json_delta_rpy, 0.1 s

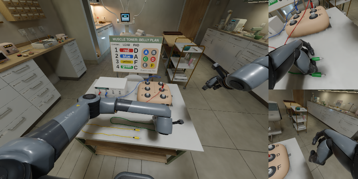R 577 -364 257, 38 27 -89, 64 -76 4, 9, tips 17 28 108, 26 64 108, 6 43 75, -13 40 66. L 446 -148 4, -1 -31 -95, -94 -33 11, 9, tips 17 -29 108, 26 -64 109, 6 -44 75, -13 -40 67. Base. Head 6 42. Camera 134 8 594, 74 8 -67, 10 -99 0

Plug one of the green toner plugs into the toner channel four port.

{"left": {"position": {"x": 0.5, "y": -0.2, "z": -2.6}}}
